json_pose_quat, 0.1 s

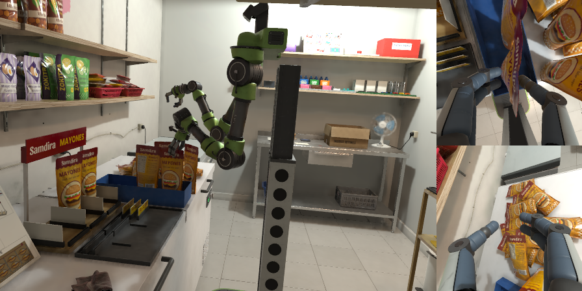R 587 -529 1353, 49 -60 -63, -87 -26 -42, 35, tips 0 -27 145, 12 25 146, -12 25 147. L 439 -55 1111, 35 -13 -93, -34 -94 0, 26, tips 0 22 145, 12 -21 146, -12 -21 146. Base. Camera 11 1708 1477, 11 -98 -17, -99 -12 6
{"right": {"position": [0.587, -0.529, 1.353], "rotation": [0.066, 0.670, -0.606, 0.424], "gripper": 0.035, "thumb": [0.000, -0.027, 0.145], "index": [0.012, 0.025, 0.146], "middle": [-0.012, 0.025, 0.147]}, "left": {"position": [0.439, -0.055, 1.111], "rotation": [0.033, 0.967, -0.169, 0.187], "gripper": 0.026, "thumb": [0.000, 0.022, 0.145], "index": [0.012, -0.021, 0.146], "middle": [-0.012, -0.021, 0.146]}, "base": [0.000, 0.000, 0.000]}

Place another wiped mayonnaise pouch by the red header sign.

{"right": {"gripper": 0.036, "index": [0.012, 0.026, 0.146], "middle": [-0.012, 0.026, 0.147]}, "left": {"position": [0.443, -0.057, 1.104], "rotation": [0.027, 0.969, -0.166, 0.180], "gripper": 0.027, "thumb": [0.000, 0.023, 0.146], "index": [0.012, -0.022, 0.147], "middle": [-0.012, -0.022, 0.146]}}
